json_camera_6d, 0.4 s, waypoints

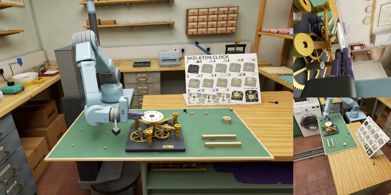R -23 76 788, 100 4 -8, 1 -92 -39, 2. Base. Camera 482, -5 -92 -38
{"arm": {"position": [-0.023, 0.076, 0.788], "rotation": [0.087, -0.389, 0.917, 0.007, -0.920, -0.391], "gripper": 0.002}, "base": [0.000, 0.000, 0.000]}

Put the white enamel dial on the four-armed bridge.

{"arm": {"position": [-0.022, 0.094, 0.795], "rotation": [0.087, -0.389, 0.917, 0.005, -0.920, -0.391], "gripper": 0.000}, "base": [0.000, 0.000, 0.000]}
